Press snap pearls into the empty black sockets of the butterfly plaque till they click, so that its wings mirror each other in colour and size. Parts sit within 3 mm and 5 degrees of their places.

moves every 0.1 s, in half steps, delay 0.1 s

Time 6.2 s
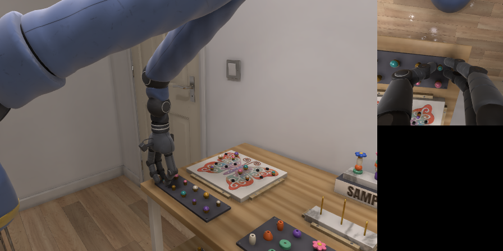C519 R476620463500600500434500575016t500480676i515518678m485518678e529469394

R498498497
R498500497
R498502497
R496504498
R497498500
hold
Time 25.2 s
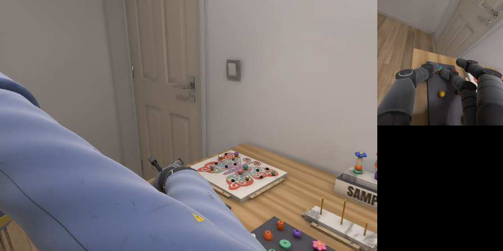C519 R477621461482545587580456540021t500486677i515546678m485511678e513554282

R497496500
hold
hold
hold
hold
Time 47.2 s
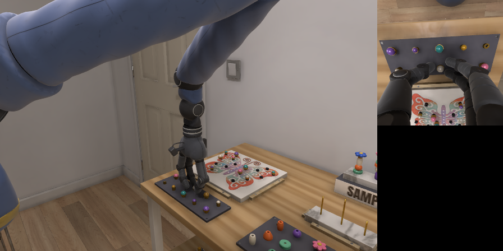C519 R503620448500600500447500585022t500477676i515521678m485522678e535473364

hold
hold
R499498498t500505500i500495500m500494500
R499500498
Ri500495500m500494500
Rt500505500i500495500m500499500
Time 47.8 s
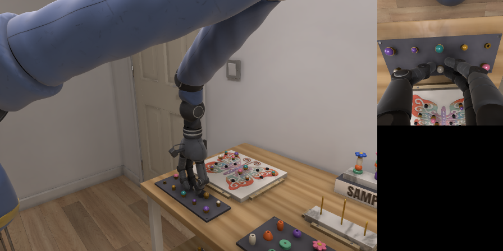C519 R503621448499600501447499585014t500481676i515518678m485518679e535474364

Ri500495500
Rt500499500i500495500
Ri500495500
Ri500495500
Rt500501500i500499500m500498500
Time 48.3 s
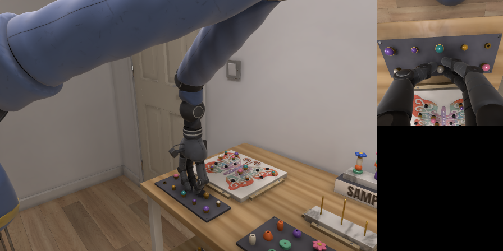C519 R503621448500600501447499585011t500481677i515512678m485518679e535474364

Rt500505499i500499499m500496499
Rt500506498i500499498m500495498
Ri500498498
R497492500i500498499m500494498
R497480500m500495499
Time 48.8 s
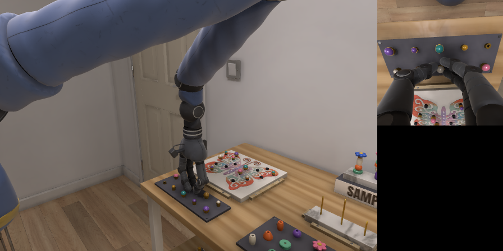C519 R503621448500600501447499585007t500483676i515508676m485518678e535474364

R503466500t500503499m500494498
R515452504500502500500
R536454508
R564464515
R584480519
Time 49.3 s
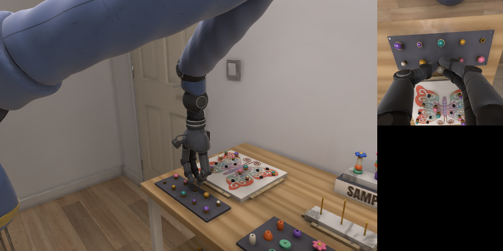C519 R508612449499600501448499585006t500483676i515507676m485517678e534470358

R597490523e503510498
R600496523e505512506
R600498523500500497500
R598496524
R601496525
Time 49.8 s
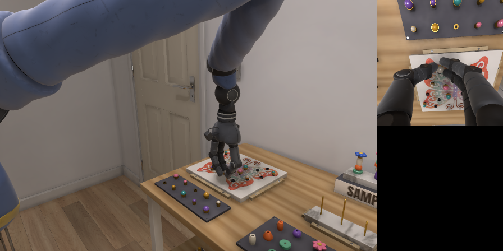C519 R532611455499600500448499585006t500483676i515507676m485517678e534471359

R597498523
R587500520
R573504518
R554510512
R533516508
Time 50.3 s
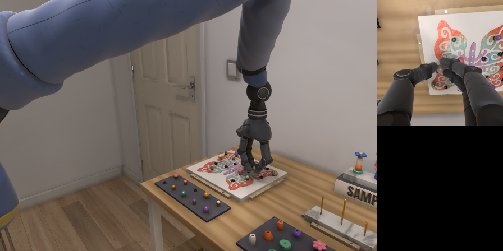C519 R558612461499600500448499585006t500483676i515507676m485517678e534472368

R512518503
R501516502
R497508500
R497502500
hold
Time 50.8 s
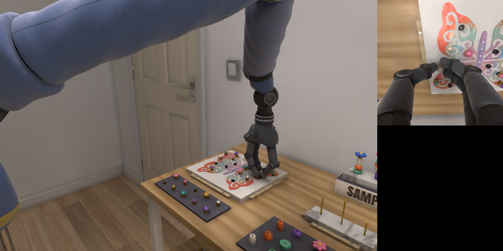C519 R561616462500600500448500585006t500483676i515507676m485517678e534473370

hold
hold
R497500500
R497502500
R497504500
R497502500
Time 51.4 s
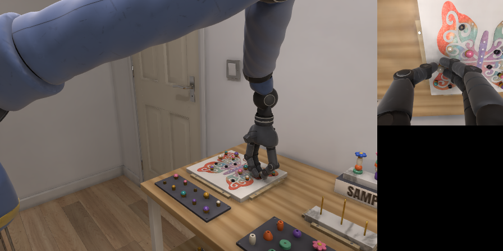C519 R561617462500600500448500585006t500483676i515507676m485517678e535474370

R497502500
hold
R496498498
hold
hold
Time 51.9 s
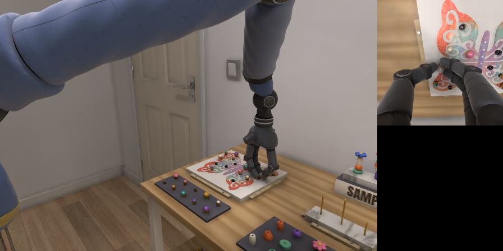C519 R561618462500600501448499585006t500483676i515507676m485517678e535474370

R499498498t500503499m500496499
Rt500501500m500499500
Rt500499500i500501500m500501500
R497496500t500498500i500503500m500502500
R496492498t500496500i500504500m500504500
R496488498t500496500i500504500m500504500
Rt500498500i500503500
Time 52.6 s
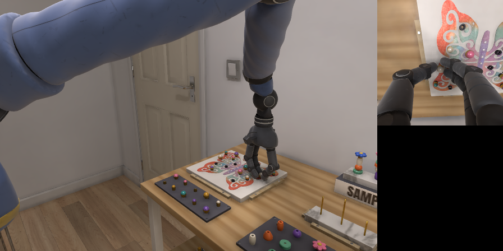C519 R561618462500600500448500585012t500480676i515510676m485520678e535474370

Ri500506501m500501500
R497496500i500507501m500499500
Rt500499500i500507501m500498500
Rt500504500i500498501m500495500
Ri500497501m500494500
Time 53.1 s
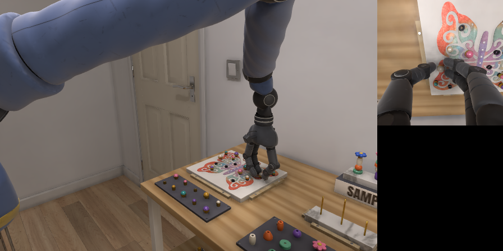C519 R561617462500600500448500585018t500479676i515518677m485521678e535474370

R498494501t500505500
Rt500505500i500497500m500498500
R499496498t500502499i500498499m500497499
Rt500505498i500495498m500494498
Rm500495498
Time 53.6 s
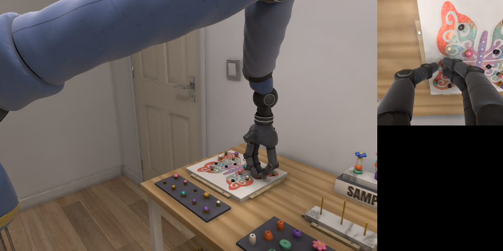C519 R561617462500600500448500585008t500485676i515513678m485516678e534474370

R497502500
R497508500
R497512500i500499500m500496499
R497516500
Rt500502500
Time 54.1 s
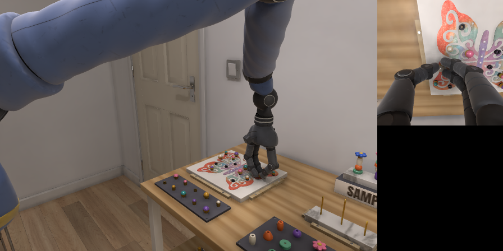C519 R561617462500600501448500585003t500487675i515509676m485515677e535474371

hold
hold
R498494497t500502500m500497500
R494478495t500501500m500499500
R481464484t500499500i500501500m500501500e500494473
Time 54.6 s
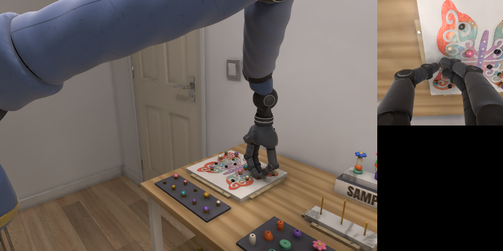C519 R561617462500600501448500585003t500486675i515509676m485515678e535474371

R462456469t500497499i500503500m500502499e501496452
R440466450t500496501i500507501m500503500
R425484436t500496501i500508501m500503500
R419494431t500496501
R416498428t500497501i500504501
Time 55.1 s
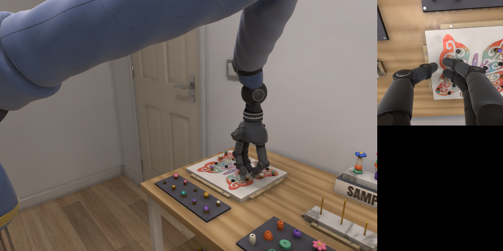C519 R546610449501600501447499585012t500482676i515517677m485518678e535474351

R415498429
R415498429
R421500434t500499500
R430504440e501546437
R444514452
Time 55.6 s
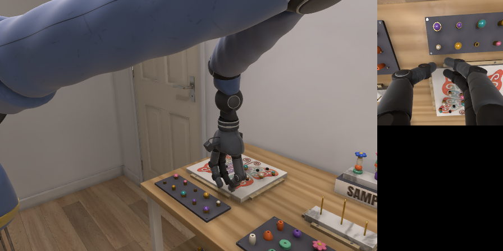C519 R525611431501600501447499585016t500480676i515518678m485518678e534483331

R459520465
R476520481
R488516491
R495510496
R497502500
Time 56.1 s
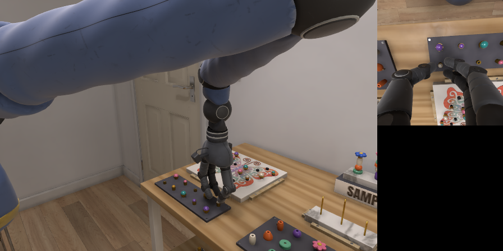C519 R520616427500600500447500585016t500480676i515518678m485518678e535487328

hold
hold
hold
R497510500
R497524500
R497524500
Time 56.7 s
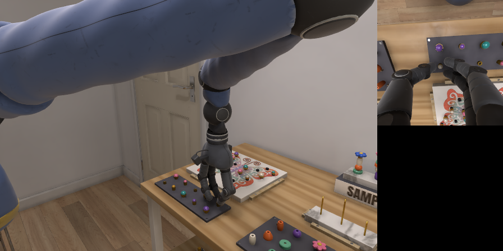C519 R520618427500600500447499585016t500480676i515518678m485518678e535487329

R497514500
hold
hold
hold
Rt500504500i500495500m500496500
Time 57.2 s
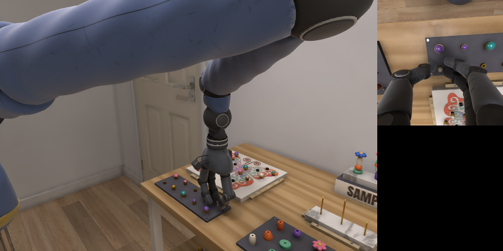C519 R520621427500600500447499585016t500480676i515518678m485518678e535487331

hold
Rt500504500i500495500
Rt500504500i500495500m500496500
Rt500504500i500495500m500496500
Rt500504500i500495500m500496500
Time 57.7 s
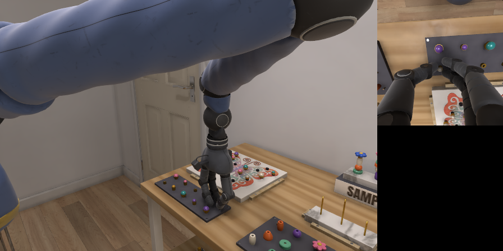C519 R520621427500600500447499585005t500485677i515511678m485514678e535488331

Rt500501500i500499500m500499500
Rt500503499i500499499m500498499
R497492500t500503498i500499499m500497498
R497480500t500505498i500497499m500495498
R499466506
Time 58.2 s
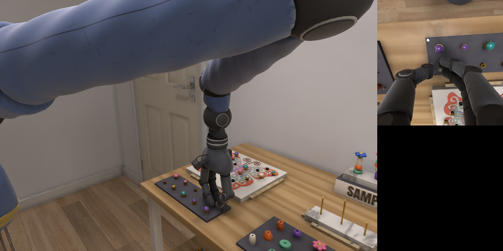C519 R520619427500600500447500585002t500486676i515508677m485514678e535487330

R498454517
R499454538t500503499
R501464564
R503478585
R505490591
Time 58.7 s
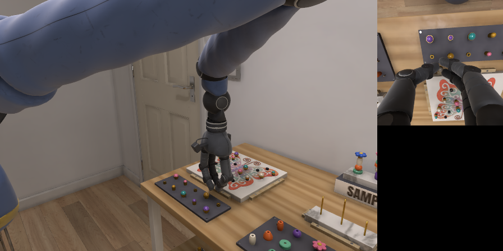C519 R520611439500600500447500585001t500487676i515506677m485514678e534475344

R505496591
R504496589e499484588
R503496588
R504496589
R503496590
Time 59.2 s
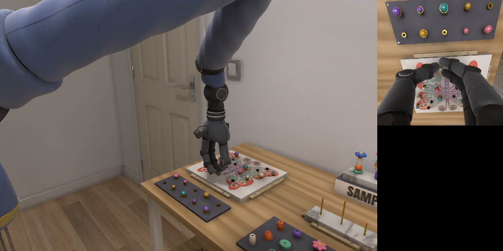C519 R522610463500600500448500585001t500487676i515506677m485514678e532467371

R503496590
R503500588
R503500585
R505506574
R502510556
